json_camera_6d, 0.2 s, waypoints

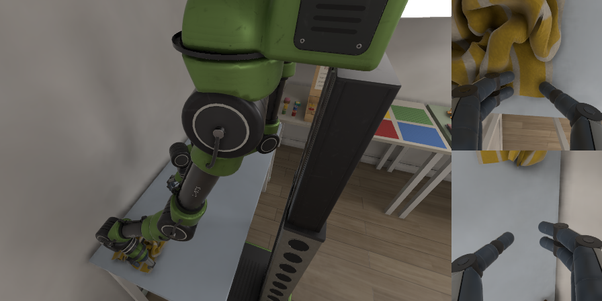R -217 176 972, -46 53 71, -81 -58 -10, 33, tips 0 -26 145, 12 24 147, -12 25 147. L -336 468 894, 0 75 66, 94 23 -27, 32, tips 0 25 146, 12 -24 147, -12 -25 146. Base. Camera 1760, 0 -75 -66
{"right": {"position": [-0.217, 0.176, 0.972], "rotation": [-0.357, 0.617, -0.701, -0.810, -0.578, -0.096], "gripper": 0.033, "thumb": [0.000, -0.026, 0.145], "index": [0.012, 0.024, 0.147], "middle": [-0.012, 0.025, 0.147]}, "left": {"position": [-0.336, 0.468, 0.894], "rotation": [0.354, -0.622, 0.698, 0.935, 0.231, -0.268], "gripper": 0.032, "thumb": [0.000, 0.025, 0.146], "index": [0.012, -0.024, 0.147], "middle": [-0.012, -0.025, 0.146]}, "base": [0.000, 0.000, 0.000]}

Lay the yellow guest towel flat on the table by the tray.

{"right": {"position": [-0.217, 0.176, 0.972], "rotation": [-0.357, 0.616, -0.702, -0.811, -0.577, -0.094], "gripper": 0.033, "thumb": [0.000, -0.026, 0.146], "index": [0.012, 0.025, 0.146], "middle": [-0.012, 0.024, 0.147]}, "left": {"position": [-0.336, 0.470, 0.896], "rotation": [0.353, -0.622, 0.699, 0.935, 0.235, -0.264], "gripper": 0.033, "thumb": [0.000, 0.025, 0.146], "index": [0.012, -0.024, 0.147], "middle": [-0.012, -0.025, 0.146]}, "base": [0.000, 0.001, 0.000]}
